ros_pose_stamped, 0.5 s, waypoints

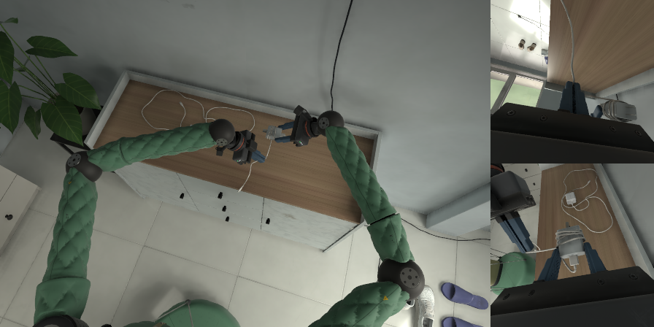R 910 -148 939, -3 76 -65, 100 4 -1, 44. L 802 -105 918, 8 -64 -77, 99 12 0, 2. Camera 320 -218 2011, 37 14 -92, 29 -96 -2
right_pose: {position: {x: 0.9103, y: -0.1483, z: 0.9392}, orientation: {x: -0.632, y: -0.654, z: -0.287, w: 0.301}}
right_gripper: {position: 0.0440}
left_pose: {position: {x: 0.8016, y: -0.1054, z: 0.9184}, orientation: {x: 0.623, y: 0.703, z: -0.227, w: 0.256}}
left_gripper: {position: 0.0025}

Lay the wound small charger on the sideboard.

right_pose: {position: {x: 0.9344, y: -0.1704, z: 0.9150}, orientation: {x: -0.634, y: -0.655, z: -0.284, w: 0.298}}
right_gripper: {position: 0.0340}
left_pose: {position: {x: 0.8248, y: -0.1295, z: 0.8990}, orientation: {x: 0.628, y: 0.707, z: -0.215, w: 0.245}}
left_gripper: {position: 0.0031}
